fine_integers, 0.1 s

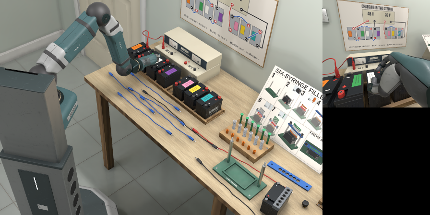R 629 -304 901, 78 6 -62, 31 -90 30, 11, tips 18 28 106, 18 66 108, 7 44 74. Base. Camera -1095 -720 2226, 71 15 -68, 22 -98 2
62917,-30416,90081,26389,6254,12939,1144,1750,2835,10632,1764,6562,10791,657,4396,7401,0,0,0

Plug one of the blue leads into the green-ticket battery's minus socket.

57454,-32921,89197,26815,6806,10126,1106,1749,2857,10623,1706,6596,10712,657,4402,7417,-6,-3,-3
